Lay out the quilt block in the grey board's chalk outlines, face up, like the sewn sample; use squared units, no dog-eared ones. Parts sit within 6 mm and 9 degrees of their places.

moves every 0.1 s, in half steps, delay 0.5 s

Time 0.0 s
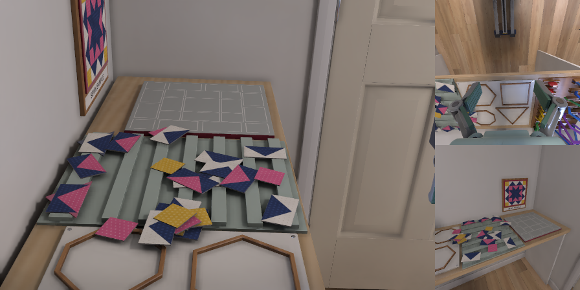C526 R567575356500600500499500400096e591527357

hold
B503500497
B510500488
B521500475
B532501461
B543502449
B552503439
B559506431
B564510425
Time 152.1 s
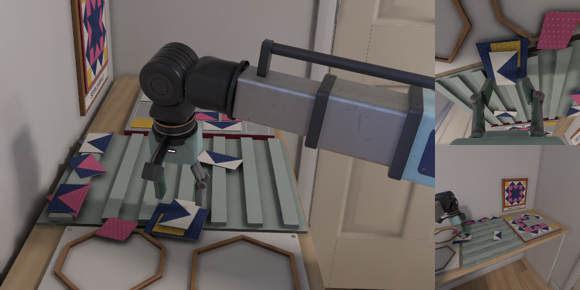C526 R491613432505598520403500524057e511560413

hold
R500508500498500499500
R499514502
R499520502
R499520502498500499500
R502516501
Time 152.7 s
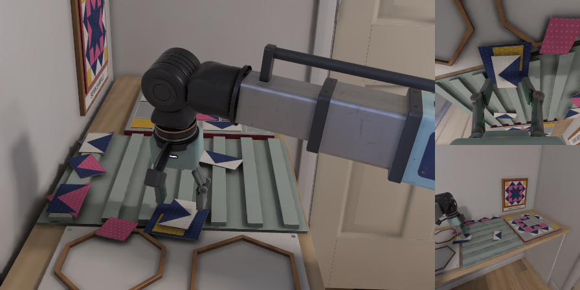C526 R491614431504598521403500523057e512561412

hold
R500506500
hold
hold
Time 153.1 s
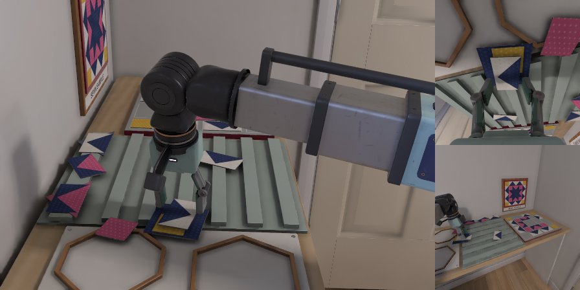C526 R491617431505598520403500523057e512563412

hold
hold
R500500500500500500489
hold
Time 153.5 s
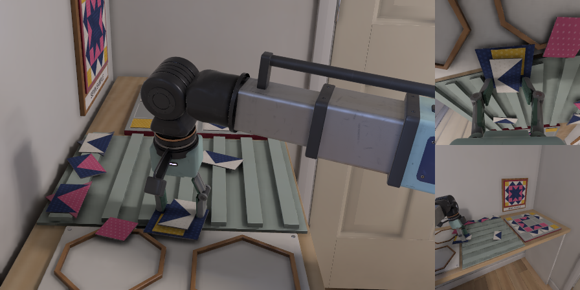C526 R491618431505598519403501523057e512564412

hold
hold
hold
hold
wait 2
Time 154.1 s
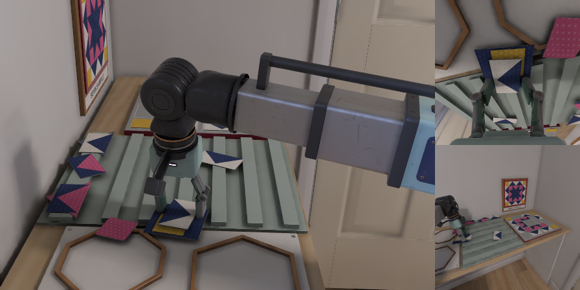C526 R491618431505598519403501523050e511564412

R503490511500496500500
R504480525500492500500
R508470555500484500500
R509470581500474500500
R513472611502466501500
R515476628502458501500
R517480641503456499500
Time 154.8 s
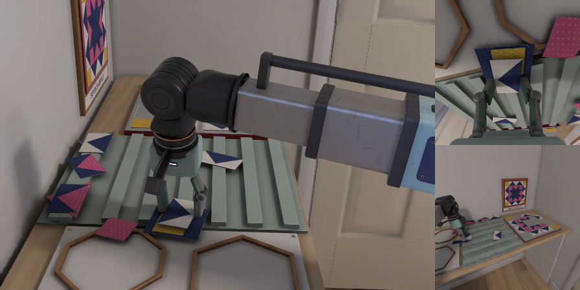C526 R491617433505598519402501522050e512563414

R516484645503454499500
R517488648503454499500
R518490646503452499500
R518492646502452501500
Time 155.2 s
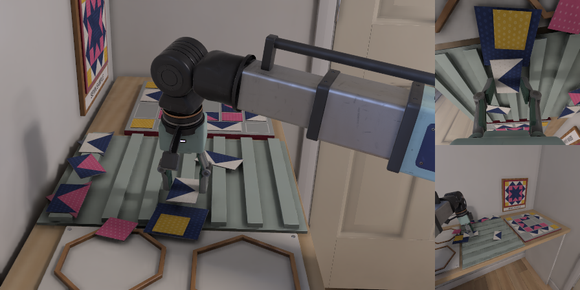C526 R493613448501598520400500505050e515559426

R518492646503452502500
R517494648503452502500
R517494648503452502500
R517496648503452499500
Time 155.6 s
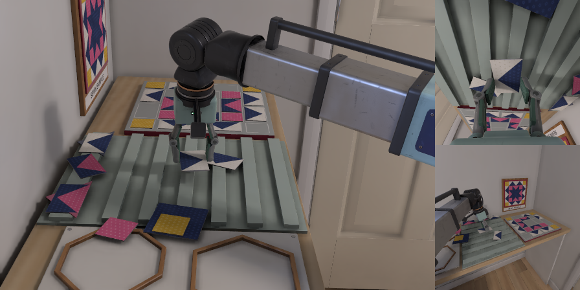C526 R495611468497598520401501483050e517558441

R518498646503454499500
R518498646503454499500
R518500646502454501500
R518500646502452501500
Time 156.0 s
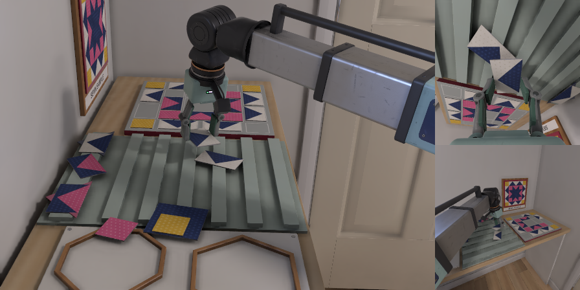C526 R497609495490598520411500454050e522557468

R518502646502452501500
R518504646502452501500
R518504646502452501500
R518506646501452503500
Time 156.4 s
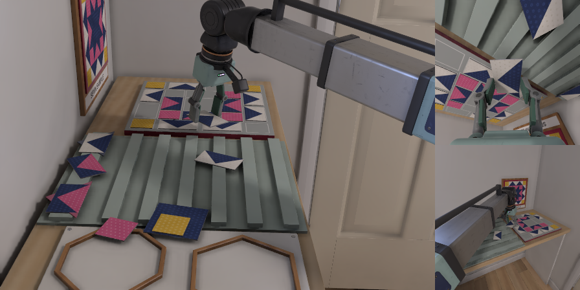C526 R500609515486597518424501436050e524556484

R518506646501452503500
R518508646501454503500
R518508646502454501500
R518512646502454501500
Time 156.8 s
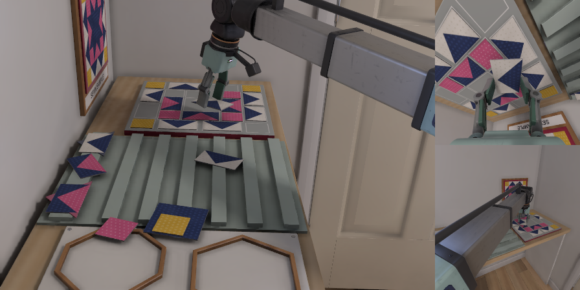C526 R502610542481597513446501416050e528556514

R517514643502454501500
R516518626502460501500
R512520604501466503500
R510520572502476501500
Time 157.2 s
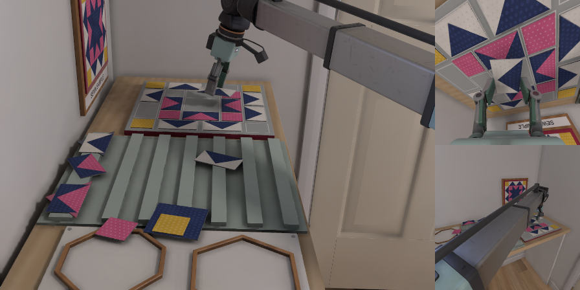C526 R505611565477597507470500405050e531557540

R507516545
R502512522500492500500
hold
hold
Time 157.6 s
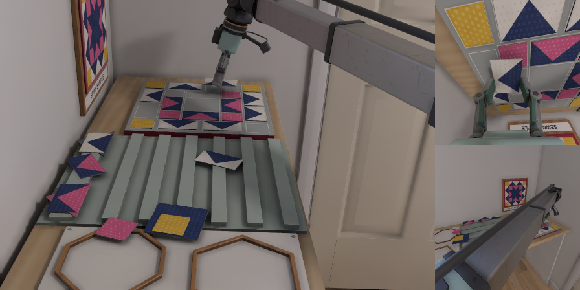C526 R507613586475597502493500400050e533560563

hold
hold
hold
hold
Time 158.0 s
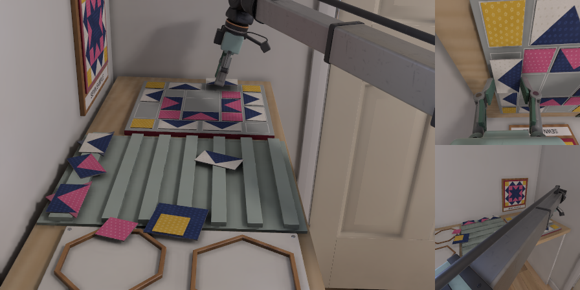C526 R508615592474597501499501400050e534561569

R500508500
R500514500500502500500
R500518500
R500514500502502501510
R500508500502500501508
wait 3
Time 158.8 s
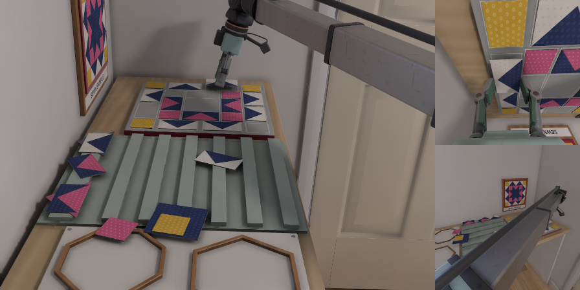C526 R508617592474597501500500400050e534563570

hold
R499488490500502500500
R498478478
R495468451500506500500
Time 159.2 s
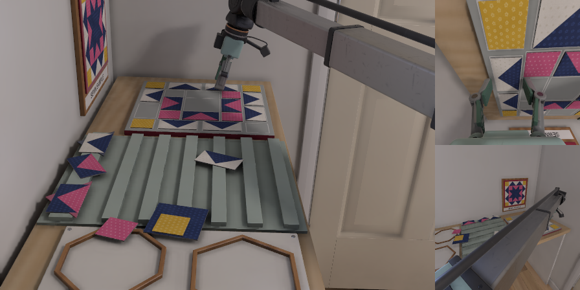C526 R508618592474597501499501400058e534564569

R493466427500508500500
R491470398500512500500
R489474378500512500500
R488480367500514500500
R489484362500514500500
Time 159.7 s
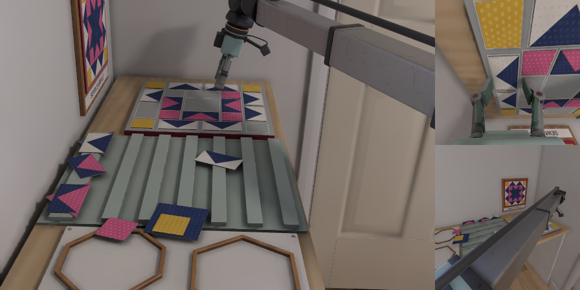C526 R508616589474597502498501400058e534562566

R488488360500516500500
R490492361500516500500
R488494360500514500500
R487496361500514500500
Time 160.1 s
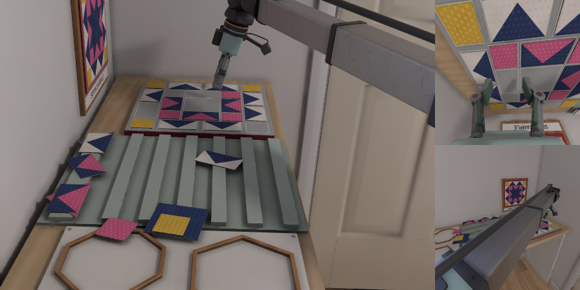C526 R506611572474597503491501400058e534558548

R487498361500514500500
R487502361500516500500
R488504360500516500500
R488504360500514500500
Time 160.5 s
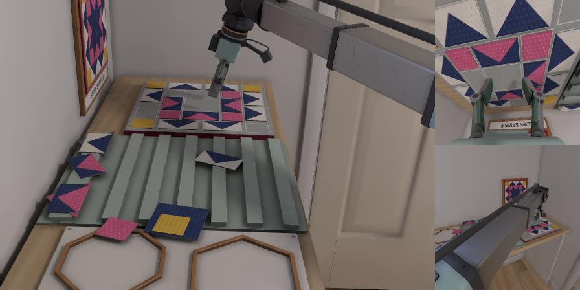C526 R505610549474596506483502402058e533557525

R488506360500514500500
R488508360500514500500
R488512360500516500500
R489516365500514500500
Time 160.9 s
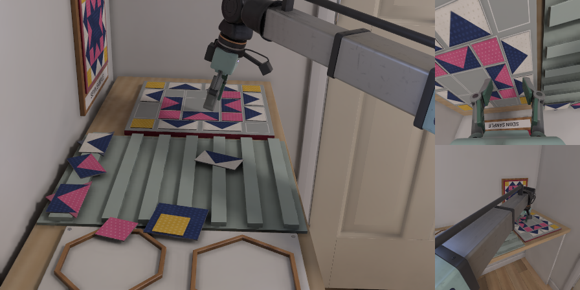C526 R503609530475596508476502403058e533557508

R490520379500514500500
R492520401500510500500
R493520432
R496516459500504500500
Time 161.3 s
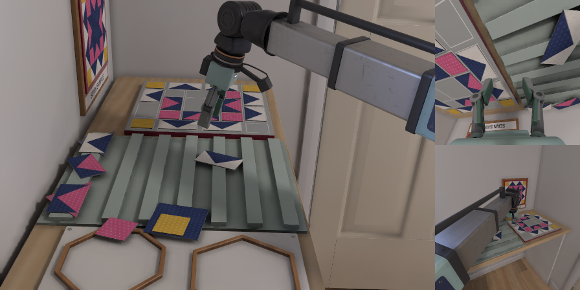C526 R501611504476596511467503406058e532558480

R497512480
hold
hold
hold
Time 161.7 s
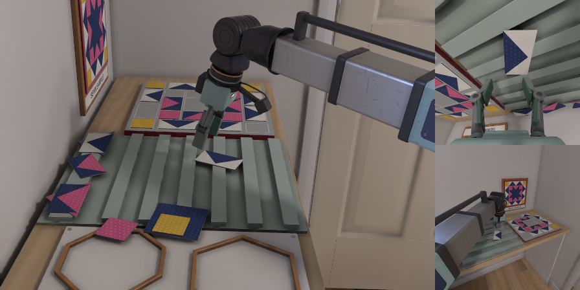C526 R500614487477596513461503408058e532561463

hold
hold
hold
R508504498
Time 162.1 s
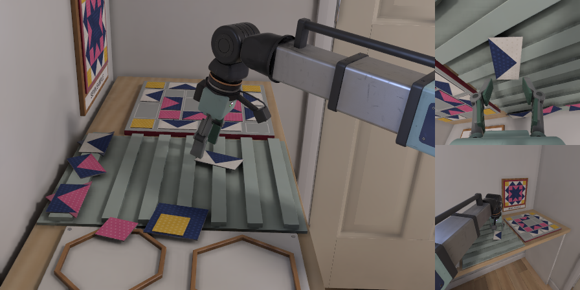C526 R500615484477596513460503408058e532562461

R515506495497500501500
R518510492
R518510492
R515512495
R509514496
R505514498
R501512498
R500508500
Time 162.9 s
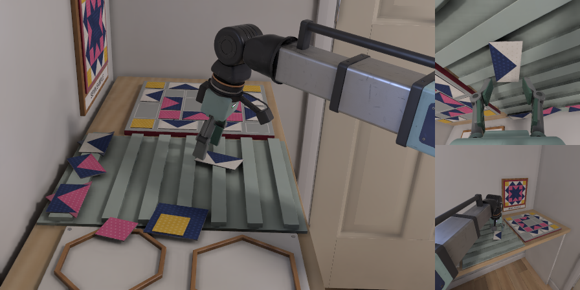C526 R502616484477596512460502408058e534563460

R500506500
hold
hold
hold
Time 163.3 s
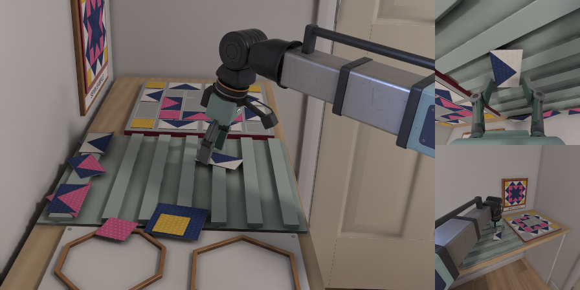C526 R503618483477596512460502408058e535565460

R500500500500500500489
hold
hold
hold
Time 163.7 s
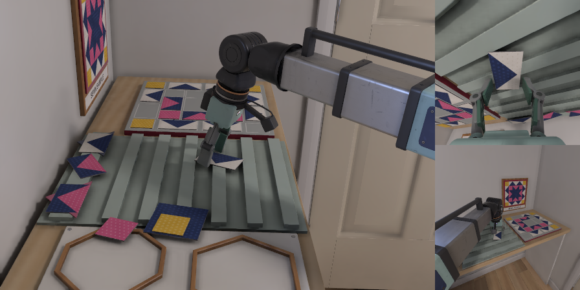C526 R503619483477596512460502408058e535566460

hold
hold
R496490507500502500496
R488476516500508500500
R479466537500516500500
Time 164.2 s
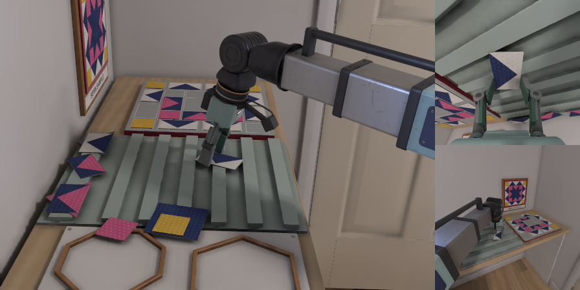C526 R503619483477596512460502408050e535565460

R468464556500526500500
R457468575500536500500
R448472588500544500500
R444478595500546500500
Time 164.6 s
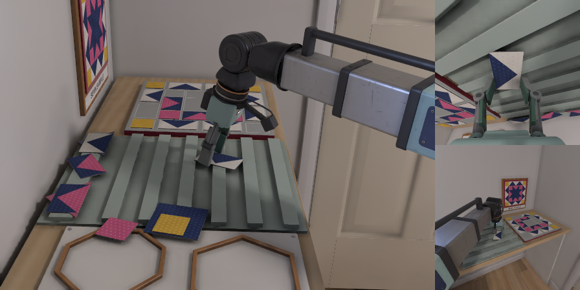C526 R503619483477596512459502409050e535565460

R443484596500548500500
R443490596500548500500
R443492596500548500500
R441496595500548500500
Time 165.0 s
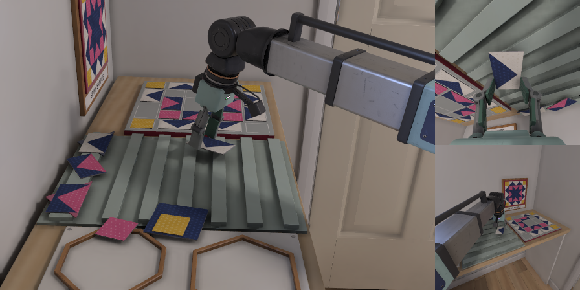C526 R497612494479597516444502417050e527560468

R443498596501548498500
R441500595501548498500
R443502596503548499500
R443504596502548501500
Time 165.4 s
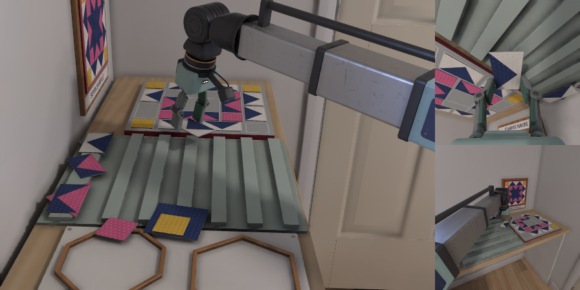C526 R487610509485597520424502435050e515557481

R443508596502548501500
R443512596500548500500
R445516593500546500500
R451520582500542500500
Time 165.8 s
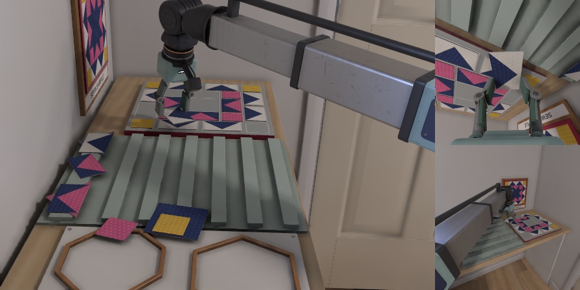C526 R479610523491597523411502455050e505557491

R459524569500534500500
R471524548500524500500
R483520530500514500500
R492514514
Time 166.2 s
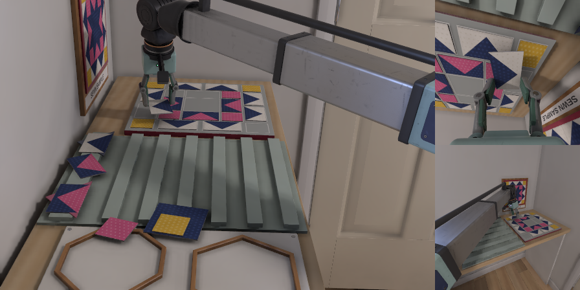C526 R468612540498597526401502483050e488558508

hold
hold
hold
hold
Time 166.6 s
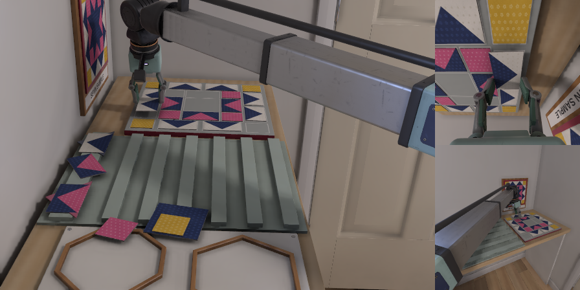C526 R463616549502597525400502499050e480562518

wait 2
R501506503502500501500
R500512504
R500514504
R501512503502498501510
R501506503502498501508
hold
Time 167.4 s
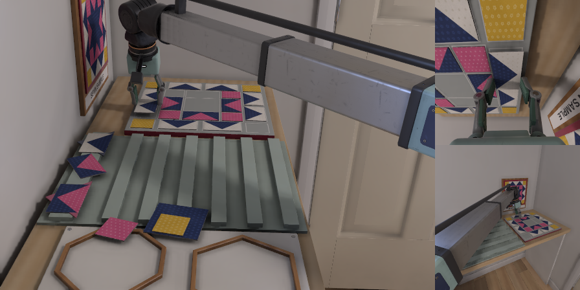C526 R462616550502597526400502500050e479563518

R500500500500500500500
hold
hold
hold
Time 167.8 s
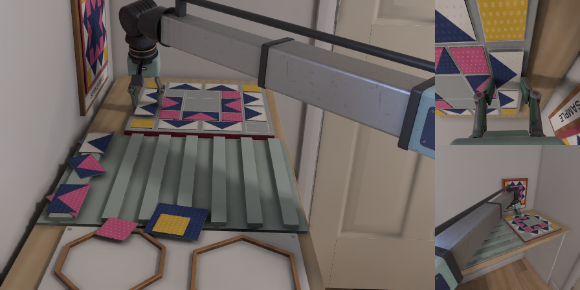C526 R462618550502596526400502500053e480564518

hold
R500490488500498500500
R500478475500494500500
R499468444500484500500
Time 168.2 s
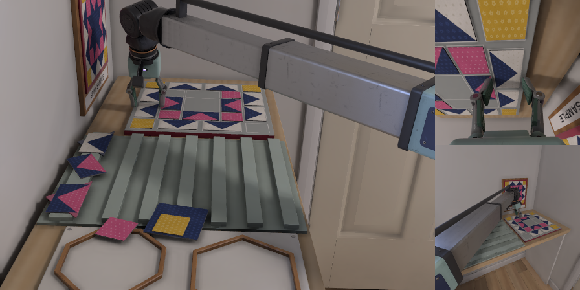C526 R462618550501596527400502500058e480564518

R499466417500476500500
R500470387500468500500
R498476366500464500500
R500482355500460500500
R498486349499458502500
R499488348499458502500
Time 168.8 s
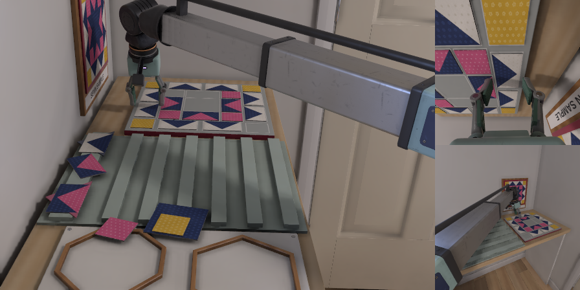C526 R462615546500596527400502495058e481561512

R499490348497458501500
R499492348498458499500
R499494348498458499500
R500498346500458500500
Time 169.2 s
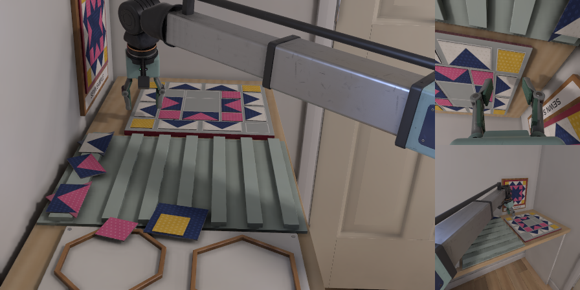C526 R462611525495596526403502475058e485558491

R500500346500458500500
R500502346499458502500
R499502348497458501500
R499502348497458501500
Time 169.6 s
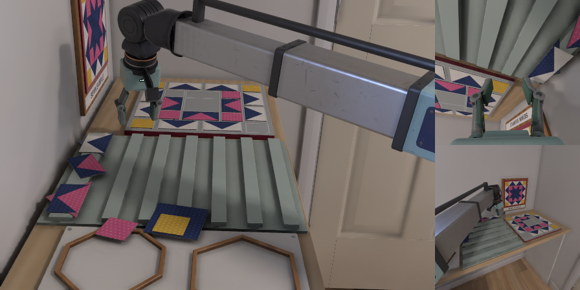C526 R463610500489596524412501453058e490557470

R500504346498458499500
R500506346500458500500
R500508346500458500500
R499512348498458499500
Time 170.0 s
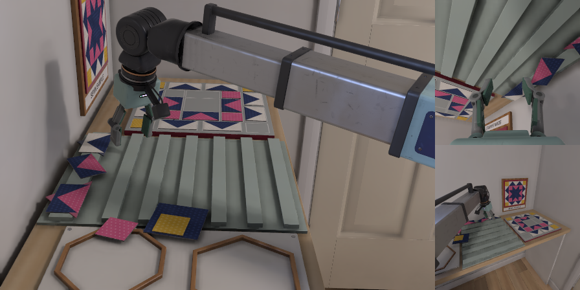C526 R463609475483596521425501434058e495557449

R500514350498458499500
R499518368498462499500
R500520390497470501500
R500518424497478501500
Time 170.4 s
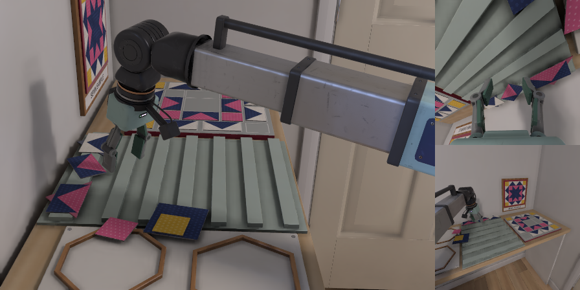C526 R463610451479596516442501418058e498558429

R500516452
R499510477
R500508491500498500500
hold
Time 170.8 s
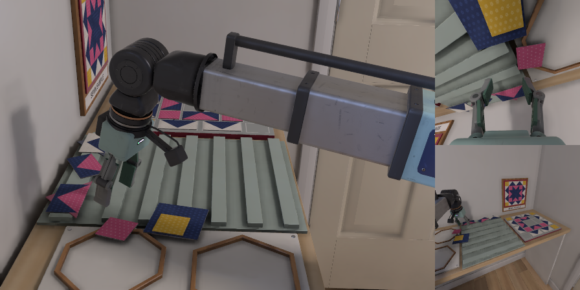C526 R463612430477597511460501408058e500559416

hold
hold
hold
hold
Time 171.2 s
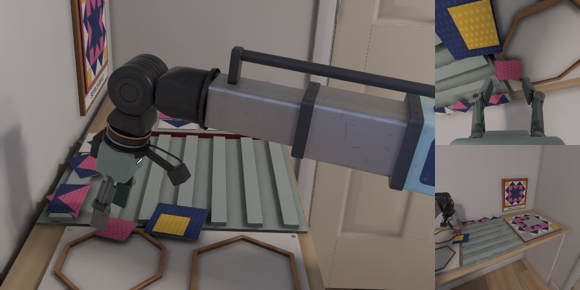C526 R464615420475597508469500405058e502562408

R500506500
R500514500498498499500
R501520498
R501520498
R501516498
R500512500
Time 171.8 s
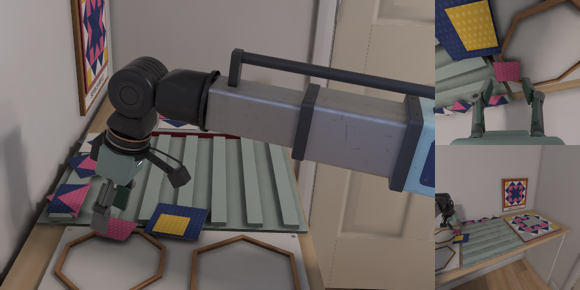C526 R464615419475597508469500405058e502562408

hold
hold
hold
hold
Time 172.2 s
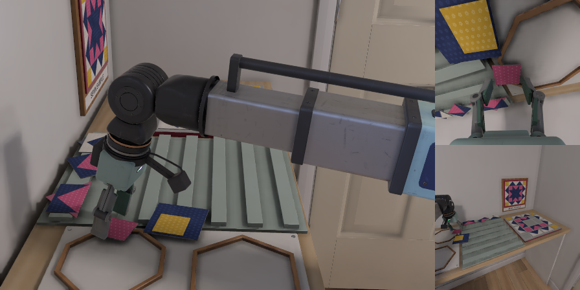C526 R464618419476597507470500405058e501564408

R500500500500500500489
hold
hold
hold
hold
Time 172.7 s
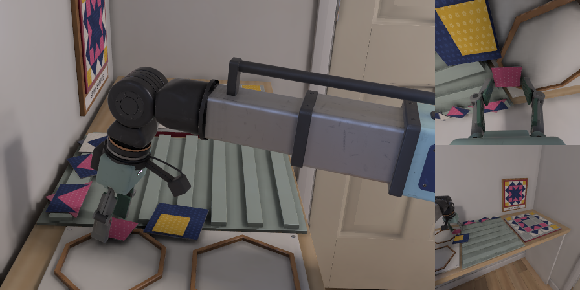C526 R464619419476597507470500405058e501565408

R500500500500500500496
hold
hold
R501488510
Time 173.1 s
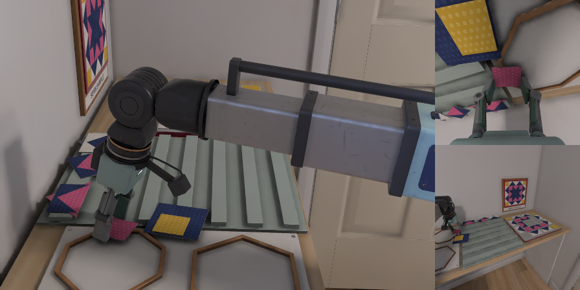C526 R464619419476597507470500405050e501565408

R502478524500498500500
R504470553
R507470580500496500500
R508474608500494500500
R510476628500492500500
